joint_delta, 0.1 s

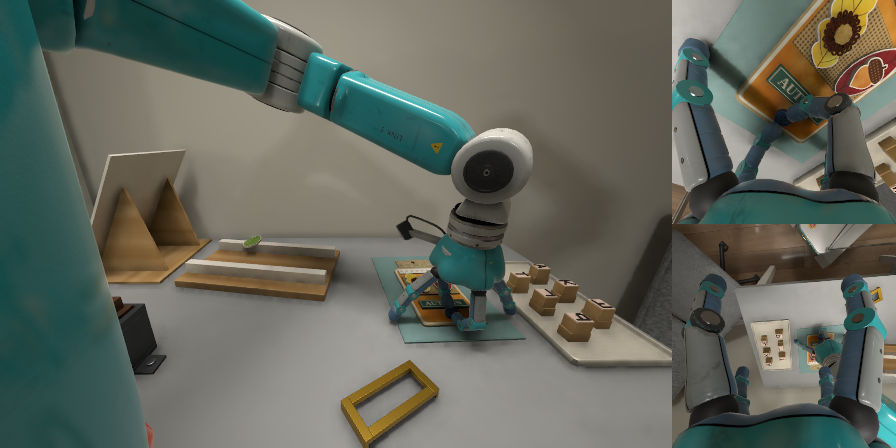R joints 102 33 -69 93 104 -96 -8, 418 -32 1057, 0 0 -100, 0 100 0, 126, tips 0 -73 123, 72 0 123, 0 72 123, -72 0 123. L joints 83 47 -94 103 -102 71 128, 456 185 811, 10 9 -99, 61 78 13, 13, tips 0 13 112, 84 0 117, 0 -13 111, -84 0 118. Torso joints 414. Head 49 19. Camera 138 71 1048, 62 72 -33, 76 -65 0

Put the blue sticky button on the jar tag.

L499499499500499499501501t500501500i500500501m500499500r501500500
